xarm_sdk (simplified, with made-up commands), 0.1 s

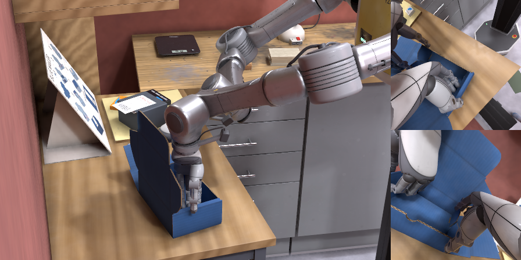R 684 -6 68, 18 2 -98, 98 13 18, 92, tips 10 -1 135, 25 104 136, 6 110 133, -11 103 131. L 674 186 68, 13 51 -85, 20 83 53, 26, tips 15 -30 134, 25 -74 135, 6 -70 135, -11 -70 132. Base. Camera 985 1333 911, -23 -85 -47, -96 27 -1
right.set_servo_cartesian([684.3, -5.5, 67.9, 169.6, 0.0, 97.6])
right.set_gripper_position(754)
right.move_thumb(10.1, -1.1, 134.7)
right.move_index(25.0, 103.7, 136.1)
right.move_middle(6.3, 110.4, 133.4)
right.move_ring(-11.2, 102.8, 131.4)
left.set_servo_cartesian([673.5, 185.6, 67.9, 148.3, 0.1, 166.0])
left.set_gripper_position(214)
left.move_thumb(15.1, -29.5, 134.1)
left.move_index(24.6, -73.8, 135.3)
left.move_middle(6.3, -69.9, 135.3)
left.move_ring(-11.2, -70.1, 131.6)
base.move(0.0, 0.0, 0.0)

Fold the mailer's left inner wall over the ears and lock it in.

right.set_servo_cartesian([684.0, -7.0, 58.9, 171.7, -0.1, 97.6])
right.set_gripper_position(746)
right.move_thumb(10.0, -2.1, 134.7)
right.move_index(24.9, 104.5, 136.6)
right.move_middle(6.7, 106.5, 135.7)
right.move_ring(-11.2, 101.0, 131.4)
left.set_servo_cartesian([678.2, 184.2, 71.6, 143.4, -0.2, 163.0])
left.set_gripper_position(200)
left.move_thumb(15.2, -31.4, 134.1)
left.move_index(25.7, -73.8, 135.3)
left.move_middle(6.3, -70.1, 135.3)
left.move_ring(-11.2, -69.1, 131.6)
